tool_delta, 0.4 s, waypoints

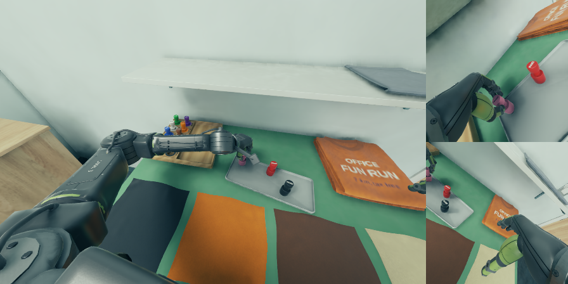R 440 289 111, 0 100 0, 31 0 95, 96, tips 15 -12 123, 21 106 124, 4 106 125, -13 107 122, -28 104 102. L 131 445 414, 16 97 19, -63 24 -74, 19, tips 15 -28 124, 24 -60 126, 6 -64 125, -10 -40 59, -21 -40 54. Base. Head 18 42. Camera 512, 0 67 74, 100 0 0

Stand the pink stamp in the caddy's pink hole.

R500500500500500500500 L499501499500500500485t501485496i498506498m500507498r499498497l500498497 B500500500
